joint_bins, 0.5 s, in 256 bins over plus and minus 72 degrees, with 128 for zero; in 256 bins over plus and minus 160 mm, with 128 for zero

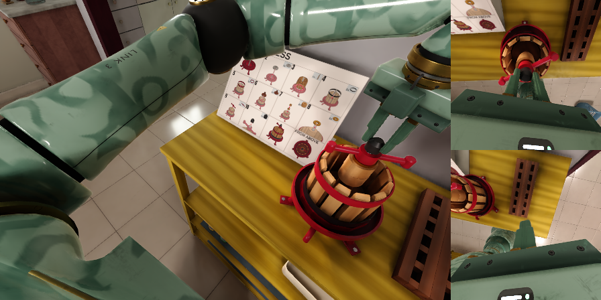R joints 120 71 -84 116 -120 120 -10, 443 -328 1132, 25 8 -97, 28 -96 -1, 0. L joints 106 1 -82 71 -129 124 3, 509 -38 1063, 1 0 -100, -41 -91 0, 25. Torso joints 297. Base. Camera 148 43 1330, 55 37 -75, 55 -83 0

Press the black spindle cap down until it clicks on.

128 128 128 128 128 128 128 0 130 127 128 127 129 129 127 138 128 128 128 128
